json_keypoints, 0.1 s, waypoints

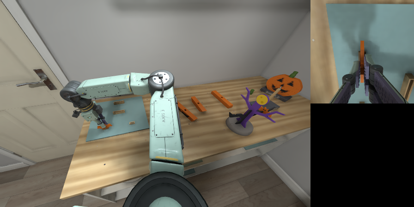R 521 389 51, 7 -12 -99, 90 44 1, 5. Base. Head 12 43. Camera 237 18 550, 71 16 -68, 21 -98 0
{"arm": {"points": [512.6, 404.3, 169.9, 509.4, 383.7, 51.0, 532.1, 395.0, 51.2]}, "base": [0.0, 0.0, 0.000], "head": [0.214, 0.751]}

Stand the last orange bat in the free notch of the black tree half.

{"arm": {"points": [514.3, 401.3, 189.0, 512.4, 382.0, 70.1, 530.4, 390.8, 70.1]}, "base": [0.1, -0.5, 0.000], "head": [0.217, 0.751]}
